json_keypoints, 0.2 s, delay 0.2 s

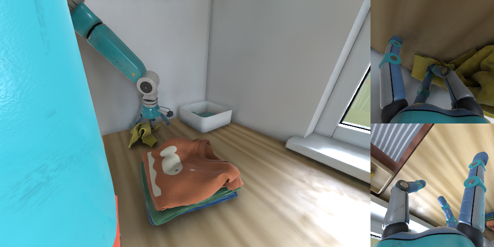R 360 -257 147, 0 1 -100, 3 100 1, 39, tips 0 -26 123, 90 0 114, 0 26 123, -96 0 108. L 320 613 18, 7 30 -95, -15 -94 -31, 0, tips 0 3 124, 76 0 122, 0 -4 127, -76 0 121. Base. Head 55 25. Camera 130 75 288, 52 74 -42, 82 -57 0
{"right": {"points": [360.8, -257.9, 266.8, 359.6, -286.5, 146.6, 361.3, -227.4, 147.1], "thumb": [0.0, -26.3, 123.0], "index": [90.0, 0.0, 113.8], "middle": [0.0, 26.2, 123.3], "ring": [-96.4, 0.0, 108.3]}, "left": {"points": [310.9, 576.1, 131.9, 318.2, 603.2, 14.8, 321.3, 621.9, 21.1], "thumb": [0.0, 2.6, 123.9], "index": [75.8, 0.0, 121.8], "middle": [0.0, -3.6, 126.8], "ring": [-75.9, 0.0, 121.4]}, "base": [0.0, 0.0, 0.000], "head": [0.958, 0.435]}

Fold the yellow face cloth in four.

{"right": {"points": [361.1, -257.7, 266.8, 359.9, -286.4, 146.6, 361.5, -227.2, 147.0], "thumb": [0.0, -25.6, 122.9], "index": [94.5, 0.0, 109.8], "middle": [0.0, 25.6, 123.2], "ring": [-96.8, 0.0, 108.3]}, "left": {"points": [319.8, 559.7, 130.2, 331.3, 584.2, 12.9, 337.4, 602.2, 18.9], "thumb": [0.0, -19.0, 108.2], "index": [76.0, 0.0, 121.8], "middle": [0.0, 33.6, 100.0], "ring": [-75.6, 0.0, 121.5]}, "base": [0.2, 0.0, 0.000]}
